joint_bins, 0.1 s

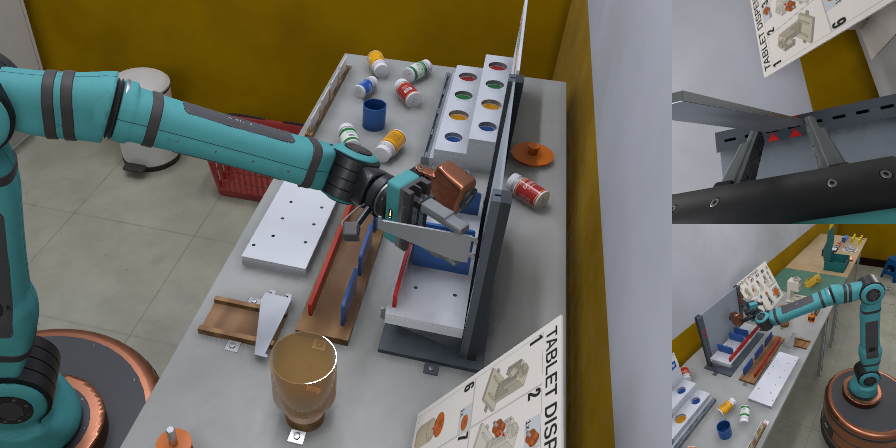R joints -30 5 108 -104 60 27, 800 215 229, 89 -45 0, 0 0 -100, 49. Base. Camera 890 -531 868, -26 72 -64, 93 36 2

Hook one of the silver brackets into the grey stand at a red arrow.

128 128 128 128 128 128 91 128 128 128
